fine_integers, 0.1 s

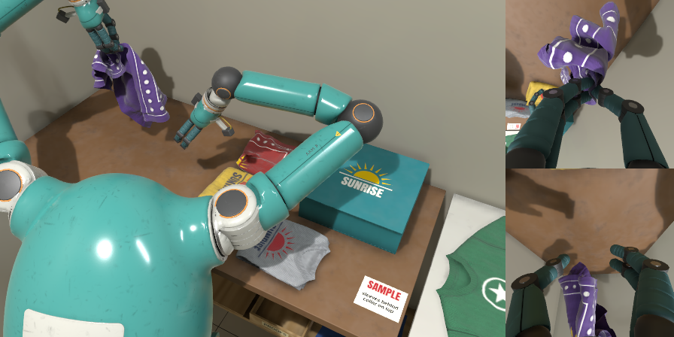R 417 -48 154, 23 49 -84, -92 39 -2, 59, tips 0 -39 145, 12 38 147, -12 38 146. L 499 156 343, 28 -21 -94, 95 15 26, 0, tips 0 10 146, 12 -3 147, -12 -3 147. Base. Camera -488 -357 897, 73 12 -68, 16 -99 0
41745,-4844,15408,-14536,21877,3967,5914,0,-3854,14514,1151,3760,14651,-1151,3781,14641,49905,15564,34276,18392,20853,441,0,0,981,14574,1151,-285,14708,-1152,-279,14658,0,0,0

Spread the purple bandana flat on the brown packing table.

42415,-3860,15556,-14119,21501,4363,5948,0,-3817,14516,1151,3797,14654,-1151,3819,14644,50317,15518,35153,17423,21545,447,0,0,-614,13822,1151,914,14140,-1152,896,14115,3,1,0
